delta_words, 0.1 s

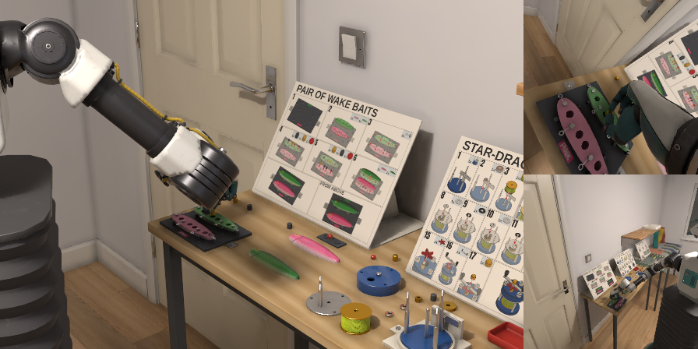R -128 804 1752, 0 100 0, 36 0 93, 1, tips 18 34 107, 19 56 108, 7 44 66, -10 41 59, -22 40 53. Base. Camera 837, -1 38 93, 100 2 0

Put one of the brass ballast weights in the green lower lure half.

R left 2 down 1 away 2 close 1t501503499i500496498m500500500r500500501l501500500 B500500500
